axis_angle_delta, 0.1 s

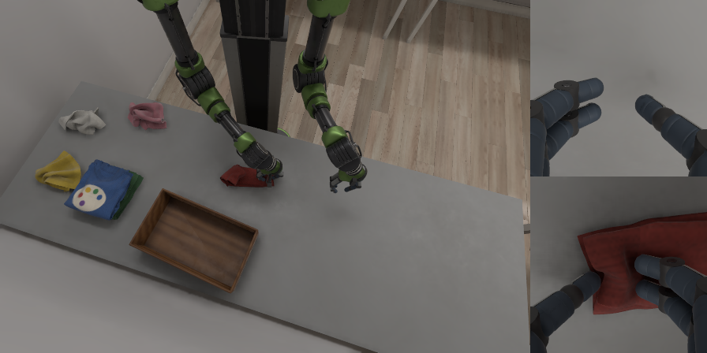R 350 96 798, 1 -8 -100, 6 -99 8, 28, tips 0 -24 145, 12 21 146, -12 21 146. L 421 379 933, 17 -3 -98, 3 100 -3, 26, tips 0 22 146, 12 -21 147, -12 -21 147. Base. Camera 723 106 1835, -34 -2 -94, -8 100 1

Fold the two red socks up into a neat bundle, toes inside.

right position: 0.0 -0.5 -0.2; rotation: -0.95 0.30 -0.12 0.2; gripper: 2.0; thumb: 0.0 0.4 0.0; index: 0.0 -0.5 0.0; middle: 0.0 -0.5 0.0
left gripper: 2.6; thumb: 0.0 0.1 0.0; index: 0.0 0.0 0.0; middle: 0.0 0.0 0.0
base: 0.0 0.0 0.0
